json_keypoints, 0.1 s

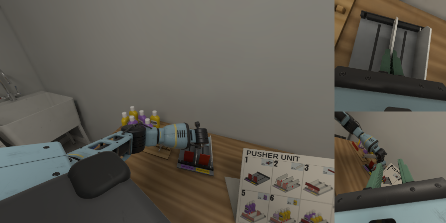R 375 -177 1178, 42 91 1, 65 -30 70, 36. L 662 282 866, 54 27 -79, 45 -89 0, 3. Base. Head 41 31. Camera 121 59 1432, 64 56 -52, 66 -75 0
{"right": {"points": [325.2, -285.9, 1176.4, 356.9, -168.3, 1158.1, 393.1, -185.3, 1197.1]}, "left": {"points": [596.7, 248.7, 961.2, 667.3, 271.2, 866.1, 656.8, 291.9, 866.1]}, "base": [0.0, 0.0, 0.000], "head": [0.722, 0.546]}

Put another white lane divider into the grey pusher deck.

{"right": {"points": [325.5, -285.7, 1175.7, 357.3, -168.1, 1157.6, 393.6, -185.2, 1196.7]}, "left": {"points": [596.9, 249.7, 957.6, 665.4, 272.7, 861.2, 656.3, 290.7, 861.2]}, "base": [-0.1, 0.1, 0.000]}
